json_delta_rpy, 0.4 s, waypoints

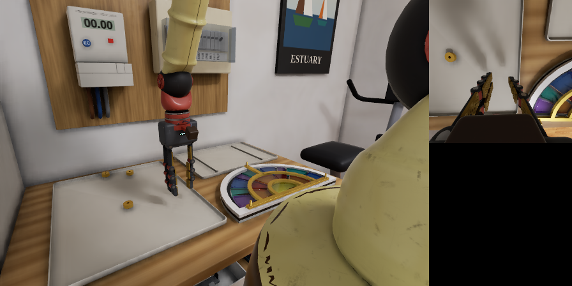R 509 -149 65, -1 -1 -100, -31 -95 1, 40. Base. Camera 92 251 361, 57 -76 -30, -80 -60 0

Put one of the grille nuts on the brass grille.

{"arm": {"position": {"x": 79.5, "y": 85.0, "z": -4.3}, "rotation": {"roll": 0.5, "pitch": -0.4, "yaw": 34.7}}}
